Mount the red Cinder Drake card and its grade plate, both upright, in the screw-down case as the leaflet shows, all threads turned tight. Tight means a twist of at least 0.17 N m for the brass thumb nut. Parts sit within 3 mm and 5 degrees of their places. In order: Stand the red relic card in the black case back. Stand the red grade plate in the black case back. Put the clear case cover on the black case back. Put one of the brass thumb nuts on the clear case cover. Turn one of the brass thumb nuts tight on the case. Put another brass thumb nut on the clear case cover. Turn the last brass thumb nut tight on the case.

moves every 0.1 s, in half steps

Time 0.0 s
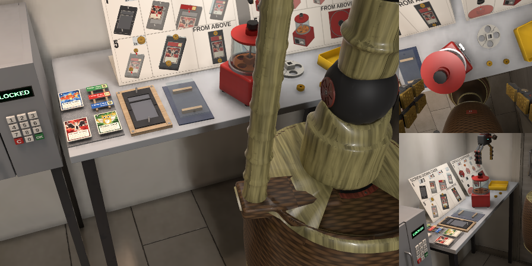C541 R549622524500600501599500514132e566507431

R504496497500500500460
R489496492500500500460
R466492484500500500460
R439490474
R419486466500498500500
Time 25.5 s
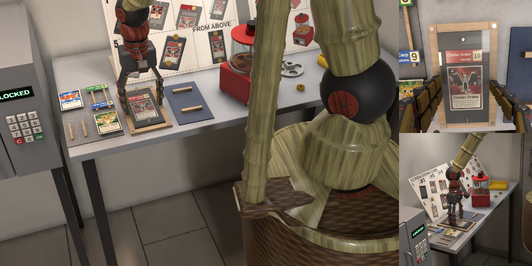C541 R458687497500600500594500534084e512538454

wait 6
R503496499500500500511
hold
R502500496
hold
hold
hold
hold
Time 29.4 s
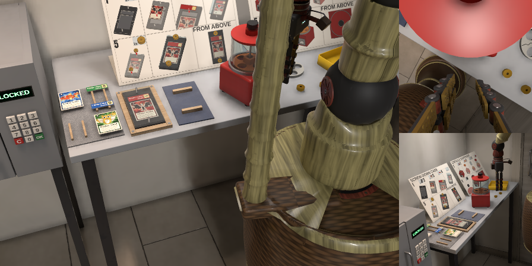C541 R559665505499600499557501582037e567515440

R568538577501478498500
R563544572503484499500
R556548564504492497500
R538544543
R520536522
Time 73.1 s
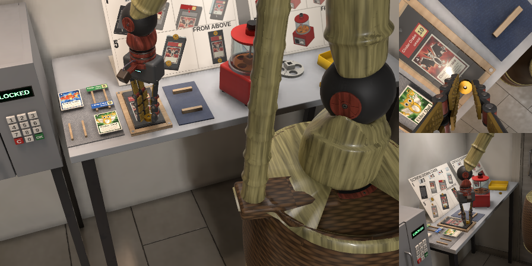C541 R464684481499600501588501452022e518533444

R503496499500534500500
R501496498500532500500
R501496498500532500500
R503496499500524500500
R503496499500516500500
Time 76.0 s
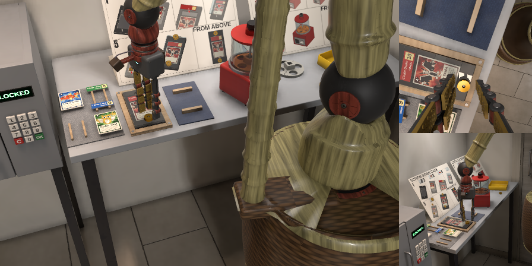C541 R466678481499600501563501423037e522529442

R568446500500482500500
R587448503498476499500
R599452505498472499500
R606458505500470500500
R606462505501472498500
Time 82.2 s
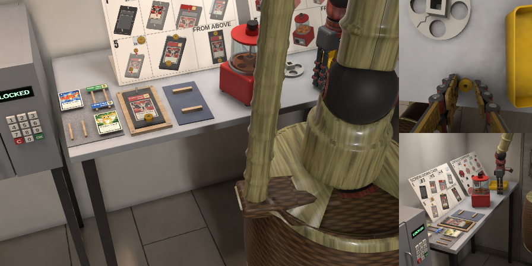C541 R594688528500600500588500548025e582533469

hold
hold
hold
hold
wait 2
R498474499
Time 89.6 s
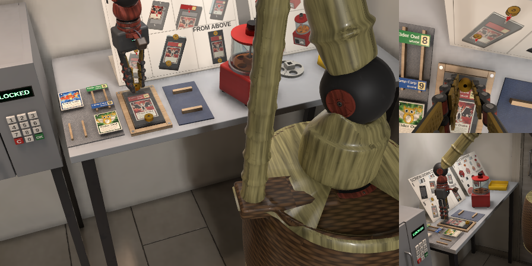C541 R451682516500600500590500544022e511545462

R502496501502612501500
R502496501502612501500
R502496501502610501500
R502496501500610500500
R504496502500612500500
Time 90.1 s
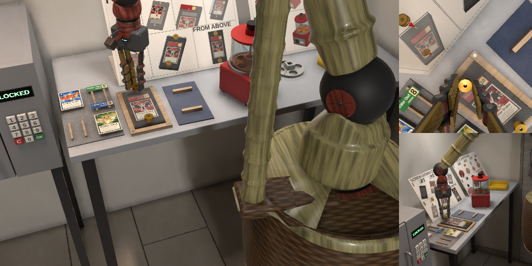C541 R451682516499600500584500445022e511545462

R504496502500612500500
R504496500502610501500
R503496499502610501500
R503496499501610498500
R504496500500612500500
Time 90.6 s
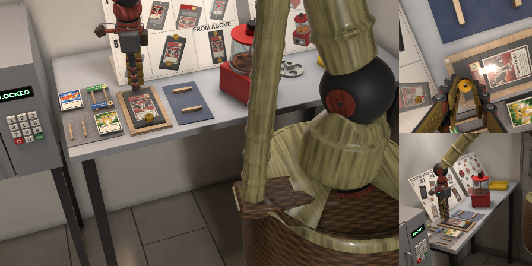C541 R451682516499600500496500400022e511545462

R504498500500604500511
R504496500500568500500
R503496499501530498500
R504496497500510500500
R504498497500502500500
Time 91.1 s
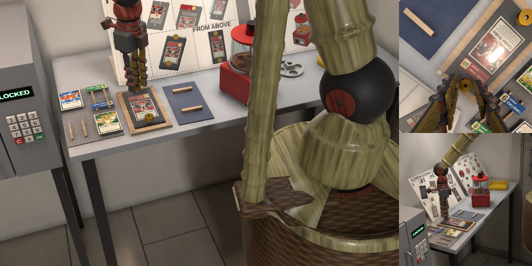C541 R451682516499600500454500411033e511544462

hold
hold
hold
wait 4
R505494498
hold
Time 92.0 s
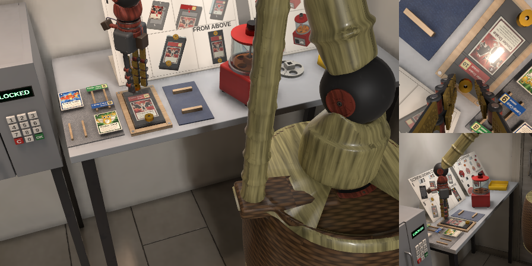C541 R451682516499600501454500411034e511544462

hold
hold
R501498498500454500500
R501496498500408500500
R503496499500392500500
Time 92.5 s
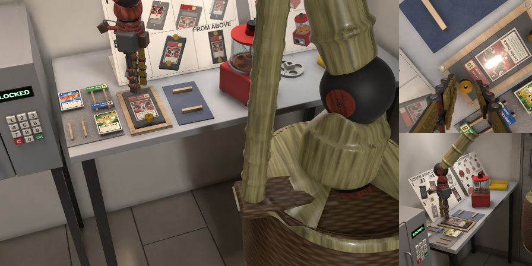C541 R451682516499600500486500401034e511544462

R503496499502390501500
R504496497502390501500
R504496497500390500500
R503496499500390500500
R503496499500390500500
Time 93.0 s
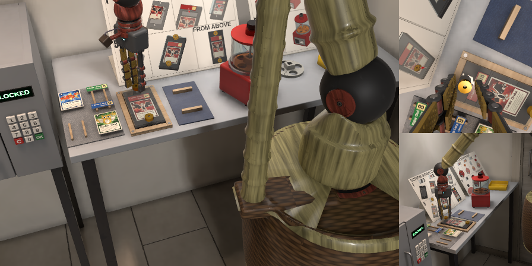C541 R452682516499600501577501437034e512544462

R501496498502390501500
R501496498502390501500
R504496497500390500500
R504496497500390500500
R503496499500390500500
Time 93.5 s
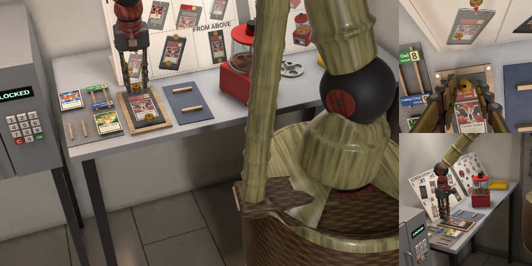C541 R451682516499600500594501533034e512544462

R503496499502390501500
R501496498502392501500
R502496496502392501500
R502496496500390500500
R503496499501390498500
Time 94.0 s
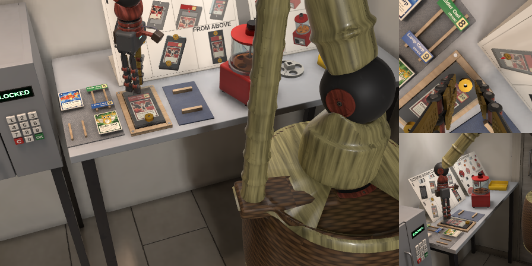C541 R451682516499600500521500598034e512544462

R503496499502390501500
R503498499502390501500
R503496499502390501500
R501496498500390500500
R502496496500390500500
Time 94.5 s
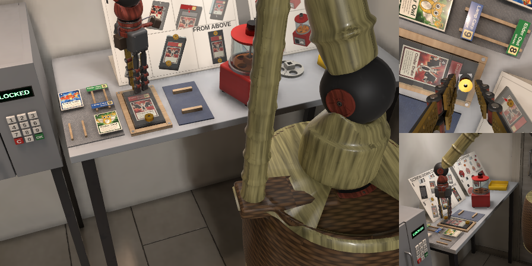C541 R451682516499600500427499568034e512544462

R504498497502390501500
R503496499502390501500
R503496499502390501500
R501496498500390500500
R502496496500398500485
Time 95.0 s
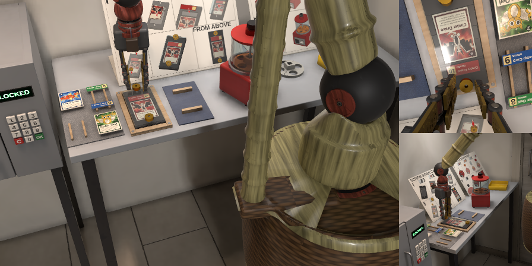C541 R451682516499600500404499473034e512545462

R501496498502434501500
R503496499502474501500
R504496497500494500500
hold
hold
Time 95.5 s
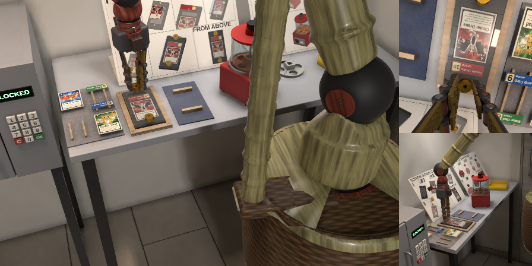C541 R451682516499600501416499445023e511544462

hold
hold
R505496498500546500500
R505496498500592500500
R505496498498610499500
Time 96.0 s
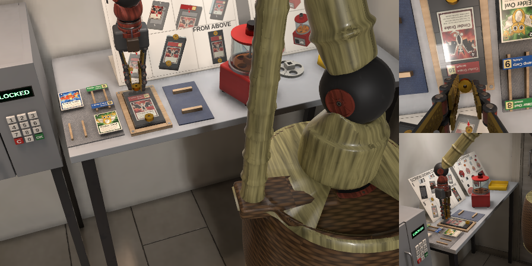C541 R451682516498600501401499484023e512544461

R505496498498612499500
R505496498498612499500
R505496498498612499500
R505496498498612499500
R505496498498612499500
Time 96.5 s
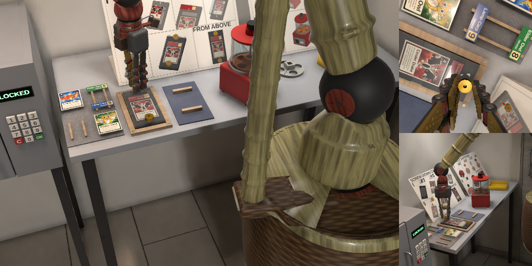C541 R451682516498600500435499576023e512544462

R505496498498612499500
R505496498498612499500
R505496498498612499500
R504496497498612499500
R504496497498612499500
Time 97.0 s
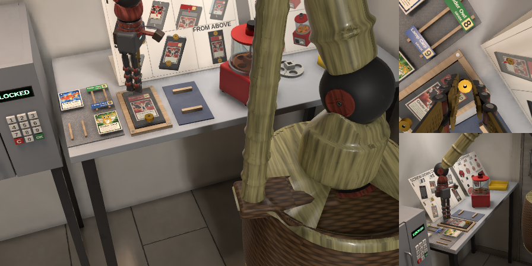C541 R451682516499600501532500595023e512544462

R504496497498612499500
R504496497498610499500
R503496499500610500500
R503496499500610500500
R503496499500610500500
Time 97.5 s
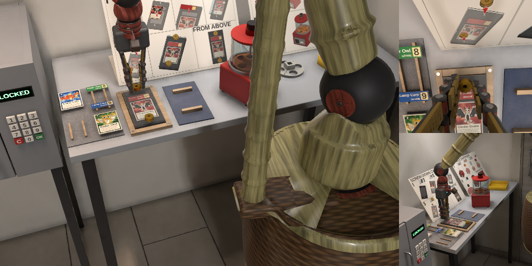C541 R451682516499600501598501522023e511544462

R503496499500610500500
R503496499500610500500
R503496499500610500500
R503496499500610500500
R504496500500610500500
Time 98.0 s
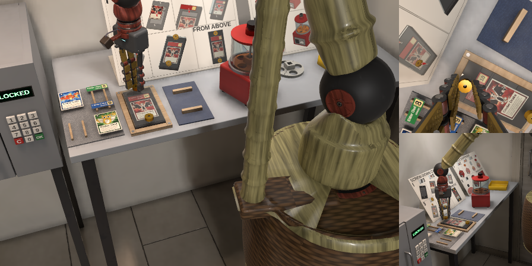C541 R451683516499600501569501428023e511545462

R504496500500610500500
R504496500500610500500
R504496500500610500500
R504496500500610500500
R504496500500604500510
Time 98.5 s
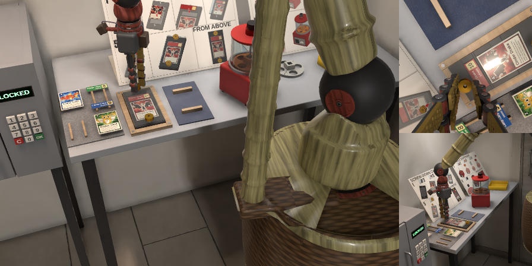C541 R451683516499600501474500403023e512544462

R504496500500568500500
R504496500500530500500
hold
hold
hold
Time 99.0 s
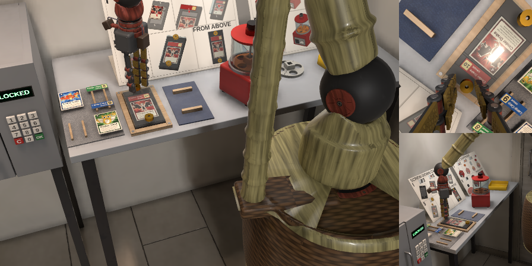C541 R452683516499600501453500411033e512544462

hold
hold
hold
hold
R504496497500456500500
R504496497500410500500
